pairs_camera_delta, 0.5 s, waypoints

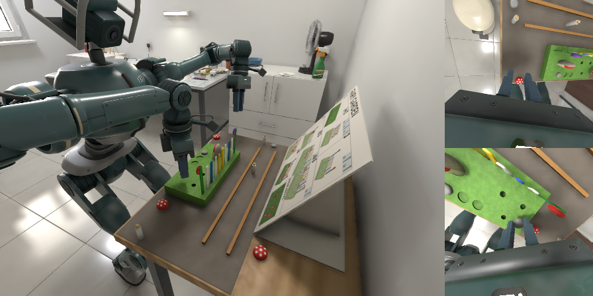R -106 61 561, -1 85 53, 34 50 -79, 20. L 61 -154 800, -2 96 29, -53 23 -81, 24. Base. Camera 432, 0 -84 -54

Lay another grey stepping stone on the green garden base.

R: position x=+16 y=-38 z=+87 rotation rx=+0.7 ry=+0.6 rz=+0.2 grip=-19 | L: position x=+0 y=+0 z=+0 rotation rx=-0.4 ry=+0.4 rz=+0.3 | base forward=+0 left=+0 turn_left=+0.0
